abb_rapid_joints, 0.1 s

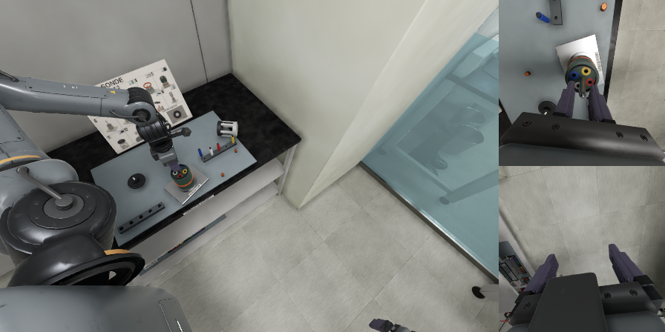R joints 4 1 7 96 1 -100 -8, 455 -300 837, 0 0 -100, 0 -100 0, 94. L joints 57 111 -90 122 -57 -6 -91, 199 543 959, 1 0 -100, -18 -98 0, 27. Torso joints 505. Base. Head 55 59. Camera 199 55 1622, 29 42 -86, 82 -58 0
T_ROB_R: MoveAbsJ [4.4,0.7,7.2,95.9,0.7,-100.3,-8.0], vmax, fine, tool0;
T_ROB_R: g_MoveTo 94.0;
T_ROB_L: MoveAbsJ [57.3,111.5,-90.1,122.1,-57.2,-5.6,-91.3], vmax, fine, tool0;
T_ROB_L: g_MoveTo 26.5;
Set_torso [505.1];
Set_base [0.0,0.0,0.0];
Set_head [54.7,59.4];

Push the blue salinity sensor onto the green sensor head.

T_ROB_R: MoveAbsJ [4.3,0.6,7.2,95.6,0.7,-100.0,-8.0], vmax, fine, tool0;
T_ROB_L: MoveAbsJ [59.4,112.5,-89.5,122.9,-59.9,-4.9,-91.0], vmax, fine, tool0;
Set_torso [506.6];
Set_base [0.1,-0.1,0.0];
